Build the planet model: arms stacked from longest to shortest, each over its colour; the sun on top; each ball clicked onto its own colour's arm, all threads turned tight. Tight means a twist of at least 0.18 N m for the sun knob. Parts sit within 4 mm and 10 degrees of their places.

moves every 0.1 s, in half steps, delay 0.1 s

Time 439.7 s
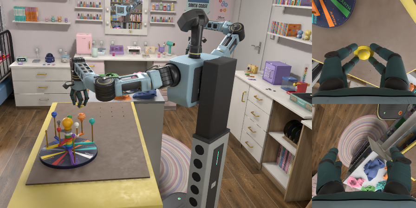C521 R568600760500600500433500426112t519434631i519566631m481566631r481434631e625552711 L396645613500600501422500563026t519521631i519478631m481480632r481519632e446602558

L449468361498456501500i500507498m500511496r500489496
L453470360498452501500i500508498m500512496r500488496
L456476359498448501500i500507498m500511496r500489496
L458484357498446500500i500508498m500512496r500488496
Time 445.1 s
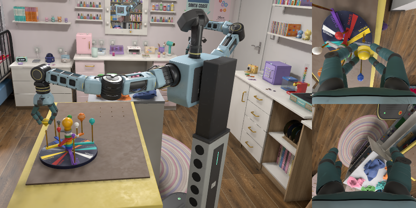C521 R568600760500600500433500426112t519434631i519566631m481566631r481434631e625552711 L379641547500600500401500484026t519521630i519479630m481480631r481520631e455595543

L504512483
L502512490
L501512496
L500512500
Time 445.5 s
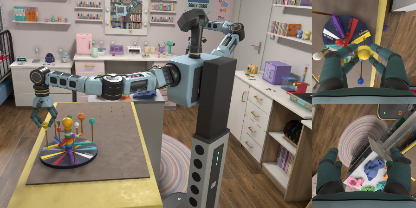C521 R568600760500600500433500426112t519434631i519566631m481566631r481434631e625552711 L379643544500600500401500484026t519521630i519479630m481480631r481520631e455595542

hold
L501504504
Lt500495499i500507499m500511497r500488497
Li500508498m500513496r500487496
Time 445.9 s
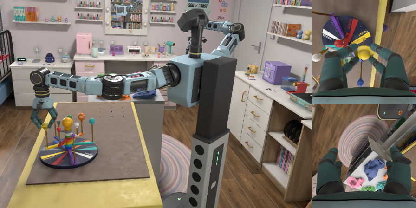C521 R568600760500600500433500426112t519434631i519566631m481566631r481434631e625552711 L379644544500600500401500484026t519521630i519479630m481480631r481520631e455595542

Lt499494498i500509497r500486495
Lm500514495
L501496504
L500488506i500509498
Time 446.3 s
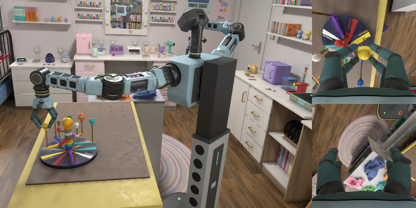C521 R568600760500600500433500426112t519434631i519566631m481566631r481434631e625552711 L379644544500600500401500484025t519521630i519479630m481480631r481520631e455595542

L498484516t500496499i500507498m500512496r500488496
L497484526t500497500i500505499m500510497r500490497
L498488531
L497492528
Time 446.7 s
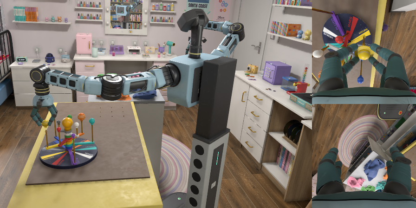C521 R568600760500600500433500426112t519434631i519566631m481566631r481434631e625552711 L379641547500600500401500484026t519521631i519479630m481480631r481520632e454595543

L497496520
L499498512
hold
hold
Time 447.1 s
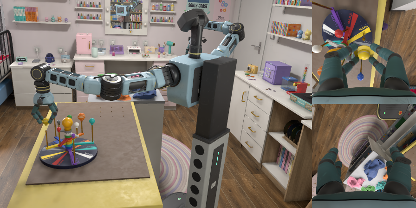C521 R568600760500600500433500426112t519434631i519566631m481566631r481434631e625552711 L379641549500600500401500484026t519521631i519479630m481480631r481520631e454596544

hold
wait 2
L500484506
L502470515
L507470537
